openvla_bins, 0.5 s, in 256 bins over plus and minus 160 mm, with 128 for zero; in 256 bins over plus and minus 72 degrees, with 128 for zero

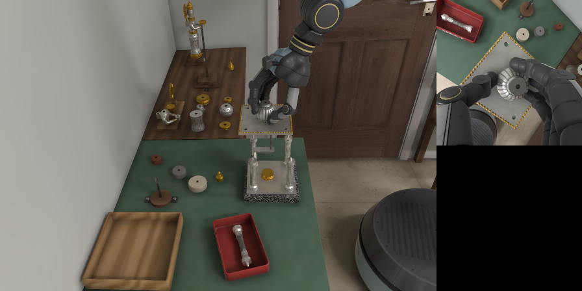R 128 -94 965, -38 77 52, -50 -64 58, 49, tips 0 -30 175, 30 9 173, 0 42 178, -30 34 178. Camera 808, -8 -78 -62

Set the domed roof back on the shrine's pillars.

137 141 127 129 127 128 57 128 127 129 128 128 128 128 127 127 128 128 128
